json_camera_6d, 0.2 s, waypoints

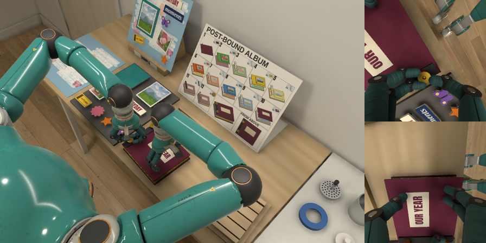R -56 126 1062, -1 62 79, -75 52 -42, 72, tips 0 -45 145, 12 45 146, -12 44 146. L -186 69 1121, -1 62 78, -99 7 -7, 8, tips 0 14 129, 12 -16 131, -12 -5 129. Base. Camera 963, 1 -62 -79
{"right": {"position": [-0.056, 0.126, 1.062], "rotation": [0.663, 0.595, -0.453, -0.748, 0.517, -0.417], "gripper": 0.072, "thumb": [0.000, -0.045, 0.145], "index": [0.012, 0.045, 0.146], "middle": [-0.012, 0.044, 0.146]}, "left": {"position": [-0.186, 0.069, 1.121], "rotation": [0.101, 0.781, -0.616, -0.995, 0.074, -0.070], "gripper": 0.008, "thumb": [0.000, 0.014, 0.129], "index": [0.012, -0.016, 0.131], "middle": [-0.012, -0.005, 0.129]}, "base": [0.000, 0.000, 0.000]}

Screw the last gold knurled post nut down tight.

{"right": {"position": [-0.055, 0.132, 1.069], "rotation": [0.662, 0.597, -0.453, -0.750, 0.521, -0.407], "gripper": 0.073, "thumb": [0.000, -0.045, 0.145], "index": [0.012, 0.045, 0.147], "middle": [-0.012, 0.045, 0.146]}, "left": {"position": [-0.186, 0.070, 1.120], "rotation": [0.110, 0.782, -0.614, -0.994, 0.078, -0.079], "gripper": 0.016, "thumb": [0.000, 0.019, 0.128], "index": [0.012, -0.020, 0.131], "middle": [-0.012, -0.010, 0.129]}, "base": [0.000, 0.000, 0.000]}
